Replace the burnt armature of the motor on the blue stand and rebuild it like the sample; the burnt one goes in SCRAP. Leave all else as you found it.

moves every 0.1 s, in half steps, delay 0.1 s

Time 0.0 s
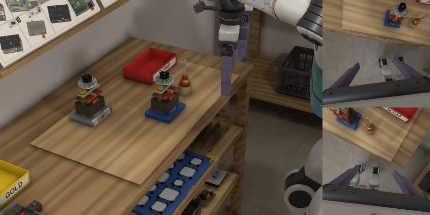C532 R561695648500600500520500598128e588639718 L540681568500600500520500598128e578610504

hold
R500494500 L500494500
R500482500e500482500 L500482500e500482500
R500470500e500468500 L500470500e500468500
R500470500e500468500 L500470500e500466500
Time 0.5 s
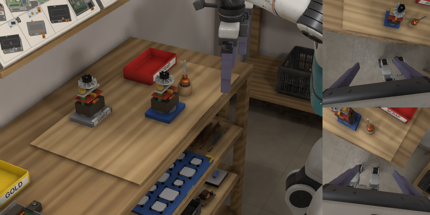C532 R561691649500600500520500598128e589635717 L540677568500600500520500598128e579606504

R500482500e500480500 L500482500e500480500
hold
hold
hold
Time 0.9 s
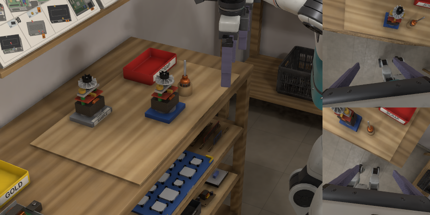C532 R561688649500600500520500598128e589632718 L540675568500600500520500598128e578604504

hold
B500500499
B503500490
B509500474
B515499457
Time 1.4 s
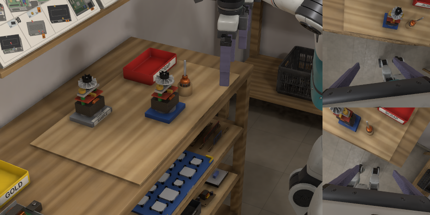C532 R561688652500600500524500597128e591632720 L537674572500600500523500597128e573604506

R499502503 L497502503 B519499445
B521499440
L501500502 B520499442
B517499450
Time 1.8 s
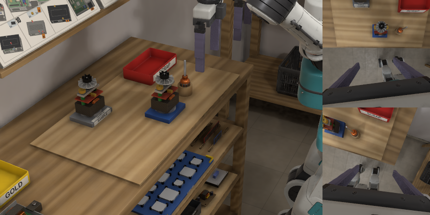C532 R562688668500600500540500591128e604632730 L524675594500600500540500592128e549604523

B512500464
B506500483
hold
R501498497 L501498494
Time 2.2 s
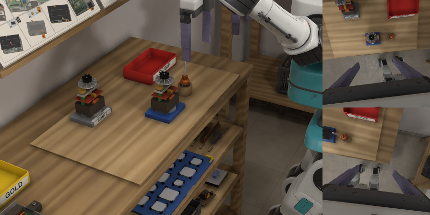C532 R564688674500600500547500589128e609632733 L520675603500600500546500589128e540604531

hold
hold
hold
hold
L498498497500498500500
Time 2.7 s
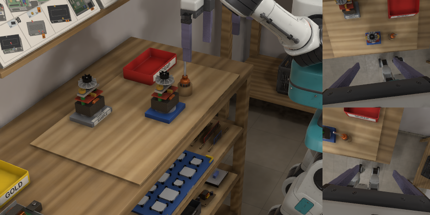C532 R564688674500600500546500589128e609632733 L521675602500600500546500589128e540604530

L495496492500496500500
L490494485501494502500
L486492478502490503500
L481490472504486502500e517502475
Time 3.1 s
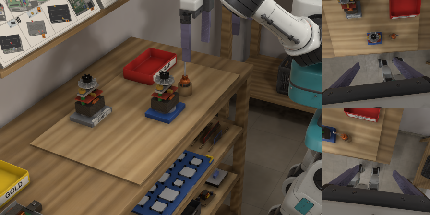C532 R564688674500600500546500589128e609632733 L519674600499600501542500591128e541605527

L477488465504482502500e521502470
L475486459506480501500e522506464
L476486453506476501500e524512460
L476488449507474500500e526516456
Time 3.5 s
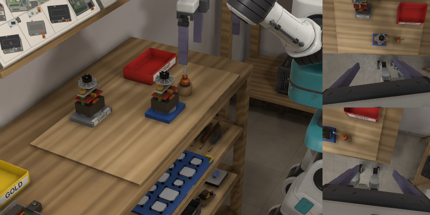C532 R564688674500600500546500589128e609632733 L514671592498600505529496596128e546606519

L478490445509474499500e529522452
L481492443509474499500e527528451
L483496442511472498500e527534451
L485502445514472496500e527540451
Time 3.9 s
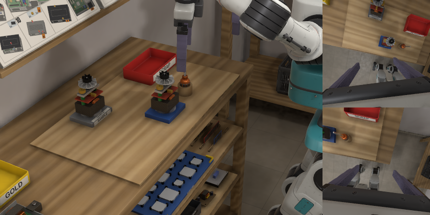C532 R564688674500600500546500589128e609632733 L509669579497599512509489599128e553613507

L489508447514474493500e524548453
L494514454515474490500e517556457
L496522462518476488500e514562462
L500528471517480486500e508566468
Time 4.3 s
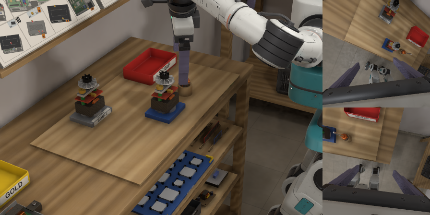C532 R564688674500600500546500589128e609632733 L507671569500597524487476596128e557626497

L503532486516484485500e499570477
L504534499518488483500e493570486
L508536512517492482500e486572493
L508536523515496483500e475570502
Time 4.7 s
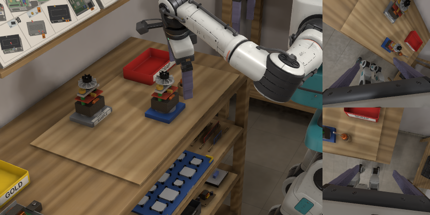C532 R564688674500600500546500589128e609632733 L508678567508592539473465589128e556643494

L511534536512502482500e472570511
Re499500498 L515530548511506483500e459566522
L514526558509510485500e453558531
L514518565506514487500e449548539
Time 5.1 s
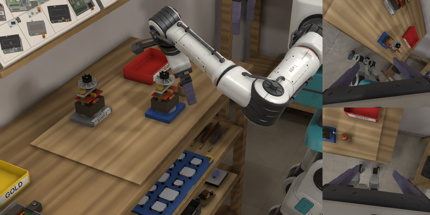C532 R564688674500600500546500589128e609632733 L511685576521586547470460586128e547657498

L516516568502516489500e444536549
L515510569500518493500e444524553
L512508566497522499500e445510558
L505506562496524505500e449502557
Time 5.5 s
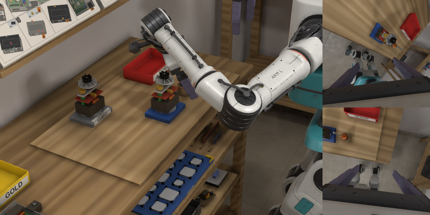C532 R564688674500600500546500589128e609632733 L514688591533583544479461590128e534663510

L495504558495526511500e452488558
L488504554493526514500e456480557
L481504548492528517500e461472557
L475502543492528520500e468466553
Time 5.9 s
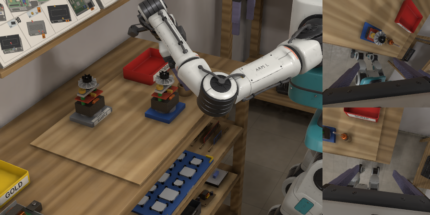C532 R564688674500600500546500589128e609632733 L512690603534588532501465594128e524659524

L468498535491526523500e472464552
Re500500500 L467496529489526524500e479460548
L465496523489524524500e484454542
L464492519489522524500e488456539
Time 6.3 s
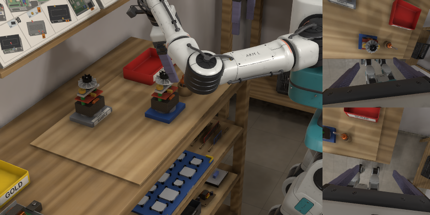C532 R564688674500600500546500589128e609632733 L506689611524595519526475593128e519649535

L465488516490520521500e491462534
L466488510489516519500e495460529
L468488506488514518500e497464528
L474486505491512515500e498470526
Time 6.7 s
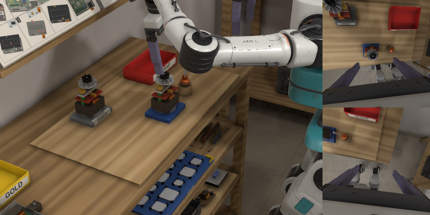C532 R564688674500600500546500589128e609632733 L498687614510599507542489590128e517641543

L479486504493510514500e501474516
L481488500493506512500e502478513
L487492502496504508500e500484512
L491496501498504504500e500490507
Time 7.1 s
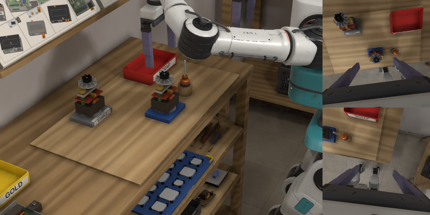C532 R564688674500600500546500589128e609632733 L493684614501600501549498587128e518636546

hold
hold
R501500502 L500500500500498500460
R506500508 L500506500498498501460
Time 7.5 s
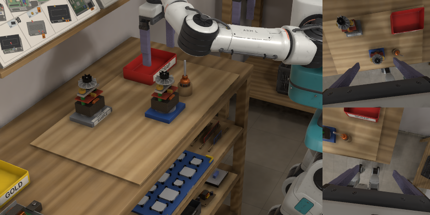C532 R564688674500600500546500589128e609632733 L492684614500600500550500587128e518635546

R512500518 L500516500499500503460
R519500533 L500528500
R524500544 L502534499500500500460
R521500539 L500530500500500500460
